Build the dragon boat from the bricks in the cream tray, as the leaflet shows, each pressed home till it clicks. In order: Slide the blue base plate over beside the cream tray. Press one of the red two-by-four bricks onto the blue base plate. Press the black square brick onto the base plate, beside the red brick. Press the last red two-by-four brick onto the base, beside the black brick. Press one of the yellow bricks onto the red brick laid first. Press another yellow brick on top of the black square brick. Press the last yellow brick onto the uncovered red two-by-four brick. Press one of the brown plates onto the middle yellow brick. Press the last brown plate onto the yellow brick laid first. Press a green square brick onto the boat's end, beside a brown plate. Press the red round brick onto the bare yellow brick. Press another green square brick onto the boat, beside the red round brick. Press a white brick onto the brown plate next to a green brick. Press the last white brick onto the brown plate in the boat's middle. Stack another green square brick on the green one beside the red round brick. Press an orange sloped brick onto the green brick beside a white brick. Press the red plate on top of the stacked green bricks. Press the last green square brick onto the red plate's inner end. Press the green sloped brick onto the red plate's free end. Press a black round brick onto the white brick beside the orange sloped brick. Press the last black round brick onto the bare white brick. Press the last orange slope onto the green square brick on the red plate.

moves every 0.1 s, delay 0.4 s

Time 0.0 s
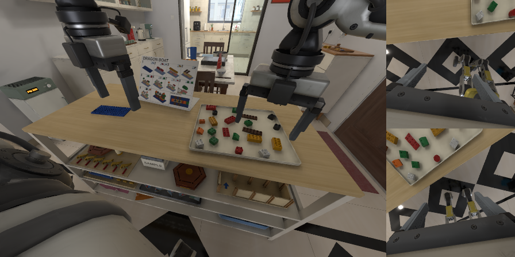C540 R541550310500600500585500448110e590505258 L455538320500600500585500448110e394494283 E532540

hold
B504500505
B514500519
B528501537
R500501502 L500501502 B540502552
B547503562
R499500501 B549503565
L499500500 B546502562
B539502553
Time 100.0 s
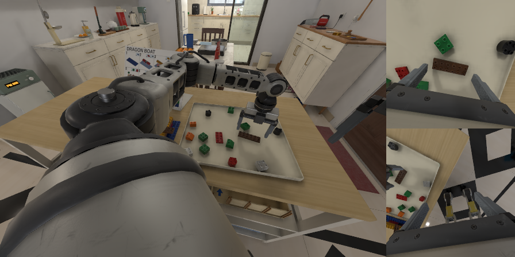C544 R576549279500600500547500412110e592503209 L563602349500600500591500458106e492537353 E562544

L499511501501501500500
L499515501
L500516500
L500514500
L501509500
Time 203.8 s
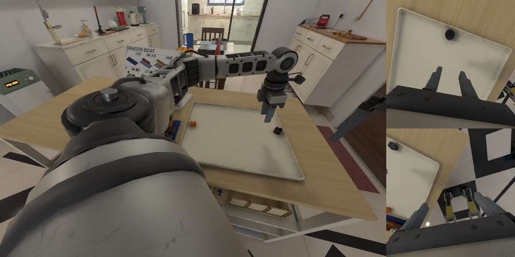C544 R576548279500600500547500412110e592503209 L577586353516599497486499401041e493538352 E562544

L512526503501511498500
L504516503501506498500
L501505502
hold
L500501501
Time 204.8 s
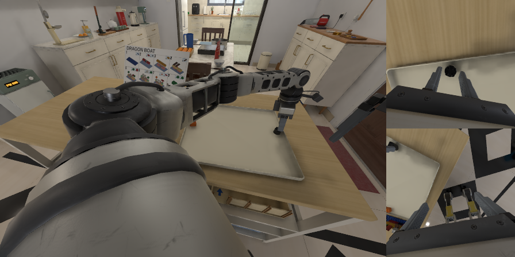C544 R576548279500600500547500412110e592503209 L599601356518598490449501414041e520544338 E562544

L497503502
L499509500
L500512500
L500513500
L500511500
L500508500
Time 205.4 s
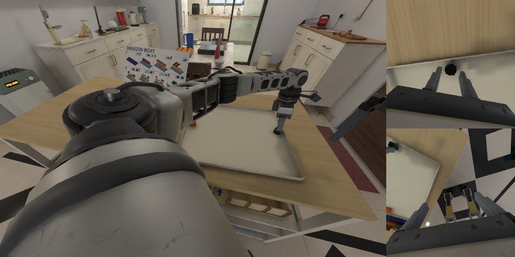C544 R576548279500600500547500412110e592503209 L597602357517598489449499414041e520544338 E562544

L500504500
hold
hold
hold
L500500500500500500460
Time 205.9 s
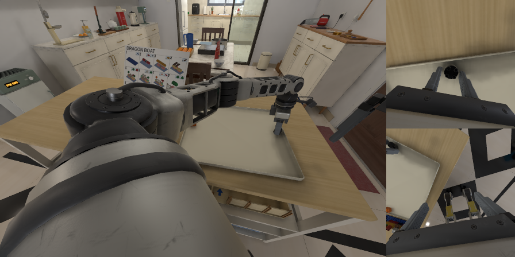C544 R576548279500600500547500412110e592503209 L597608357517598489449499414041e521547337 E562544

hold
hold
hold
L500492500500499500500
L500477500500498500500
L493463500500493500500e484482515
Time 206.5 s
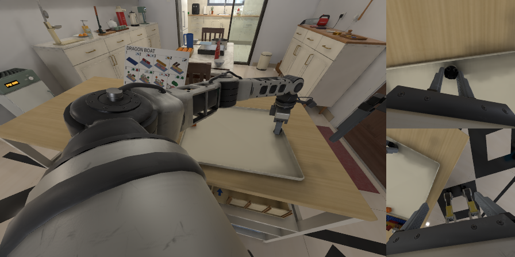C544 R576548279500600500547500412110e592503209 L597608357517598489449499414030e521547337 E562544

L480458499500485500500
L466461499500479500500
L454470498499477500500
L446478498499476500500
L440485498499475501500
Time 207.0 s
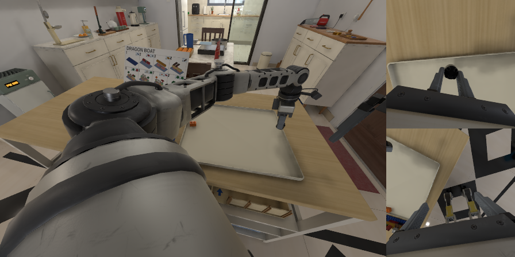C544 R576549279500600500547500412110e592504210 L595597357518598491456500410030e518543340 E562544

L438490497499474501500
L437494497499474500500
L436496497499474500500
L436497497499474501500
L436499497499474501500
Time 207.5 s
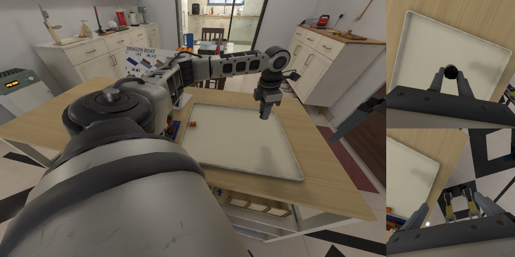C544 R576549279500600500547500412110e592503209 L569584356521598500498500400030e489539353 E562544

L436501497500475501500
L435501497500475500500
L435501497499474500500
L435500497499474501500e444480465
L436500497499474501500e448482459
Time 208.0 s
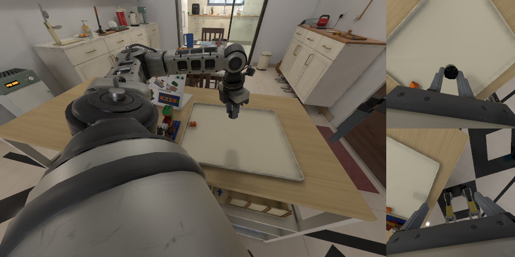C544 R576549279500600500547500412110e592503209 L535582354519598509544500410030e456534352 E562544

L436500497500474500500e452483452
L435501497500474500500e455483445
L436501496500475500500e461487441
L440501496499477501500
L448504497499479501500
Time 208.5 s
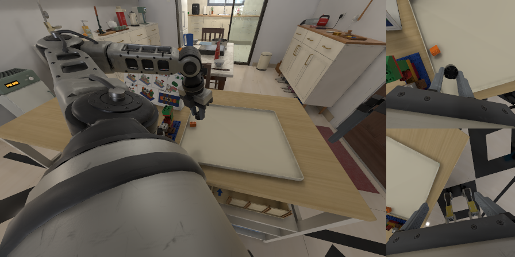C544 R576549279500600500547500412110e592504209 L501582352513598517580500440030e425524335 E562544

L464511498500484501500
L479516499500490500500
L491513500
L497508501
L500505501
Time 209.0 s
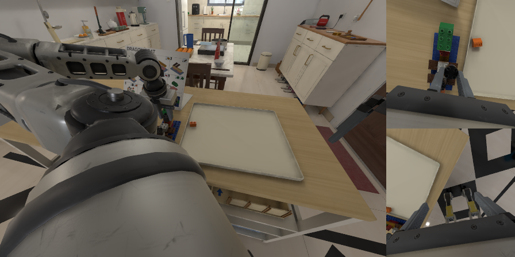C544 R576549279500600500547500412110e592504210 L470584350505598520598500479030e407517306 E562544

L500504500
L500503500
L501502500
L501502500
hold
